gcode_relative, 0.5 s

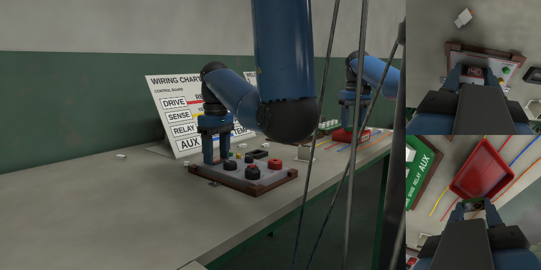R 539 -231 69, 1 0 -100, 2 -100 0, 48. L 306 285 39, 0 0 -100, 64 -77 0, 53. Base. Camera -456 352 276, 97 -4 -22, -5 -100 -3

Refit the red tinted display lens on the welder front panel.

T1 G91 G1 X0.0 Y0.0 Z0.0 A0.0 B0.0 C0.0 S35.1
T2 G91 G1 X0.1 Y0.0 Z0.8 A0.0 B0.0 C0.0 S81.3
